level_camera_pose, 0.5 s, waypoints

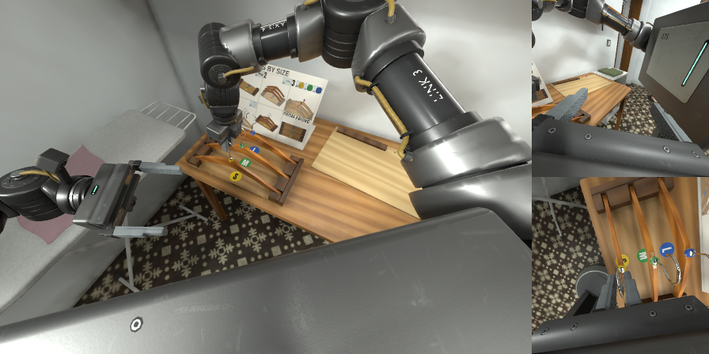R -128 441 405, -13 99 7, 48 0 88, 14. L -183 299 144, 99 12 2, 1 6 -100, 110. Base. Camera 646, 0 84 54, 100 0 0
R468610351487599507548500588014 L454575286599512502501506400110 B500500500

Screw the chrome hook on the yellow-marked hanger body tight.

R468608351500600500548500588014
